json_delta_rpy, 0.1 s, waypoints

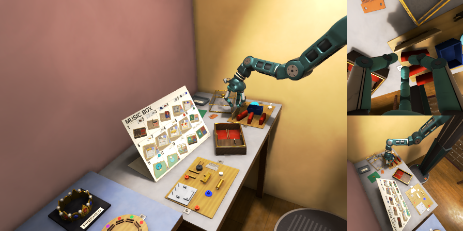R 595 -74 93, 0 0 -100, -72 -69 0, 22, tips 0 -25 151, 14 8 150, -14 8 150. Base. Camera -16 1024 734, 63 -61 -48, -73 -67 -10

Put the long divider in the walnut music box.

{"arm": {"position": {"x": 9.4, "y": -19.5, "z": -11.8}, "rotation": {"roll": -0.1, "pitch": 0.1, "yaw": -23.1}, "grip": 0.19, "thumb": {"thumb_x": 0.0, "thumb_y": 1.9, "thumb_z": 1.9}, "index": {"index_x": 4.8, "index_y": 2.3, "index_z": 2.2}, "middle": {"middle_x": -4.8, "middle_y": 2.3, "middle_z": 2.2}}}
